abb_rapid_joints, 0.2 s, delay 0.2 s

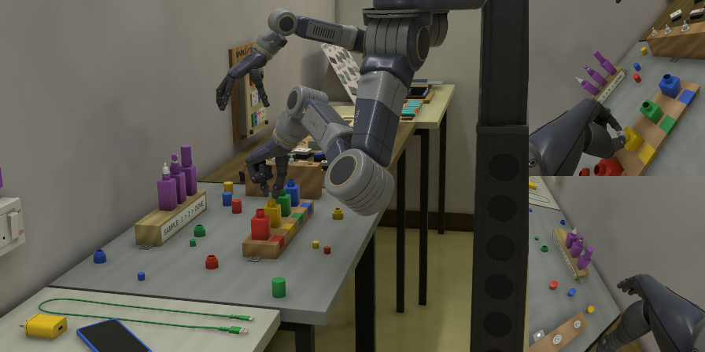R joints 58 77 -76 96 74 -68 6, 541 -220 244, 0 0 -100, 88 48 0, 96, tips 15 -12 123, 21 106 124, 4 106 125, -13 107 122, -28 104 102. L joints 76 43 -112 128 19 -74 36, 369 120 110, 0 0 -100, -94 34 0, 0, tips 15 -36 124, 16 -57 125, 6 -45 62, -10 -43 56, -22 -41 51. Torso joints 600. Base. Camera -116 1641 576, 30 -92 -26, -95 -30 -4
T_ROB_R: MoveAbsJ [57.7,77.1,-75.6,95.5,74.1,-68.2,6.2], vmax, fine, tool0;
T_ROB_R: g_MoveTo 96.0;
T_ROB_R: Set_thumb [15.0,-12.0,123.1];
T_ROB_R: Set_index [21.1,105.6,124.2];
T_ROB_R: Set_middle [4.0,106.3,125.3];
T_ROB_R: Set_ring [-12.5,106.7,121.6];
T_ROB_R: Set_little [-28.1,104.4,102.2];
T_ROB_L: MoveAbsJ [75.7,42.8,-112.0,128.4,19.3,-74.1,35.7], vmax, fine, tool0;
T_ROB_L: g_MoveTo 0.5;
T_ROB_L: Set_thumb [15.5,-35.8,124.2];
T_ROB_L: Set_index [16.0,-57.4,125.3];
T_ROB_L: Set_middle [6.5,-45.2,62.3];
T_ROB_L: Set_ring [-10.5,-42.7,55.7];
T_ROB_L: Set_little [-21.8,-41.5,51.0];
Set_torso [600.2];
Set_base [0.0,0.0,0.0];

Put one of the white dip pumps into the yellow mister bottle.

T_ROB_L: MoveAbsJ [71.8,43.3,-104.9,131.3,23.2,-79.8,35.4], vmax, fine, tool0;
T_ROB_L: g_MoveTo 4.8;
T_ROB_L: Set_thumb [15.4,-32.3,124.3];
T_ROB_L: Set_index [16.0,-60.4,125.5];
T_ROB_L: Set_middle [6.4,-45.2,62.2];
T_ROB_L: Set_ring [-10.7,-43.0,55.4];
T_ROB_L: Set_little [-21.4,-41.4,50.9];
Set_base [-0.2,0.0,0.0];
